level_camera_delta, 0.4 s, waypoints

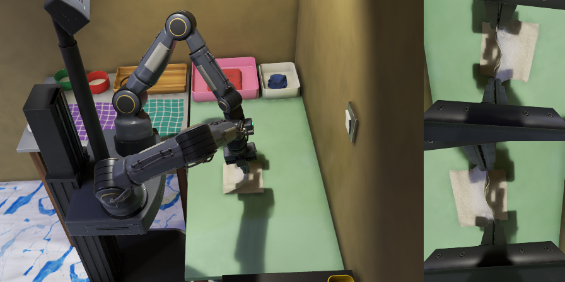R 51 1264 1192, 21 97 10, 98 -21 -2, 2. L 49 1264 1305, 21 97 -9, -98 21 2, 2. Base. Camera 1368, -4 68 73, 100 6 0

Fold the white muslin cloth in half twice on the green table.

R506505499500500509498 L507505500501500509498 B500500500
